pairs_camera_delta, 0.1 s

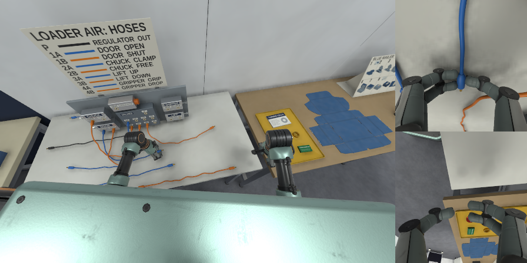R 357 132 692, 25 45 86, -16 -85 49, 22, tips 0 -20 129, 12 19 130, -12 19 130. L -244 129 833, 23 41 88, -36 -81 47, 10, tips 0 15 130, 12 -13 130, -12 -13 131. Base. Camera 787, 0 -50 -86

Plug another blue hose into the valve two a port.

R: position x=+0 y=+0 z=+0 grip=+1 thumb thumb_x=+0 thumb_y=+0 thumb_z=+0 index index_x=+0 index_y=+0 index_z=+0 middle middle_x=+0 middle_y=+0 middle_z=+0 | L: position x=-1 y=+1 z=+1 grip=-10 thumb thumb_x=+0 thumb_y=-6 thumb_z=-5 index index_x=+0 index_y=+3 index_z=-2 middle middle_x=+0 middle_y=+5 middle_z=-4 | base forward=+0 left=+0 turn_left=+0.0
